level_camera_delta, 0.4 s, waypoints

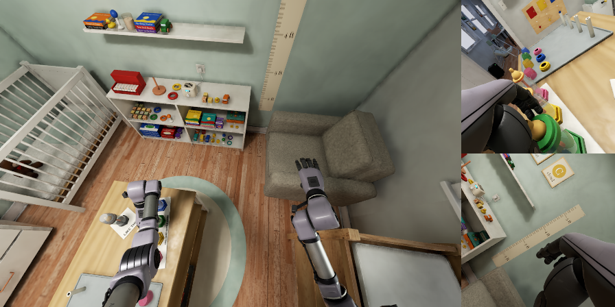R 315 637 248, 30 82 49, -19 -45 87, 96, tips 15 -12 123, 26 105 124, 5 106 125, -16 106 122, -40 102 103. L -428 876 91, 0 100 1, -4 -1 100, 61, tips 15 -8 124, 24 -85 126, 5 -85 125, -11 -40 66, -27 -37 59. Base. Camera 1800, 0 87 49, 100 0 0

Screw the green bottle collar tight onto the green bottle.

R500500500 L501500500500500500490t500495500i500504500m500505500r500500500l500500500 B500500500
